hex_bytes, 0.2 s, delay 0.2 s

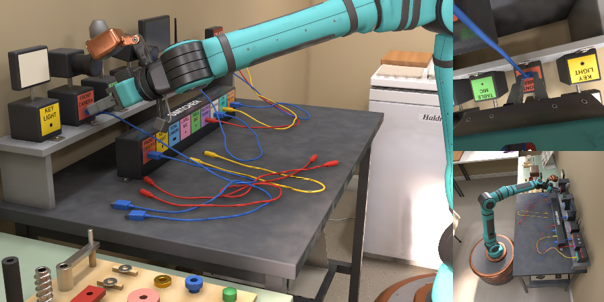R -258 301 1163, -84 43 34, -37 0 -93, 20. Camera 463, 0 32 95, 100 -1 0

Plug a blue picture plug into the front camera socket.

800800801800800800E83
